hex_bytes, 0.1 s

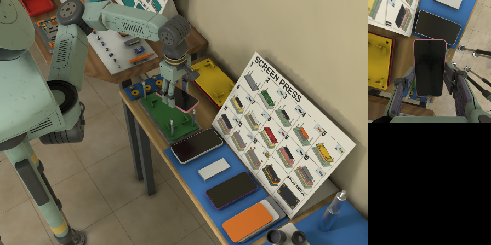R -29 944 901, 1 100 0, -66 0 -75, 64. Camera 1099, -1 77 64, 100 1 0

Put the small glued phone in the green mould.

74C7E98D28037F58F08F1
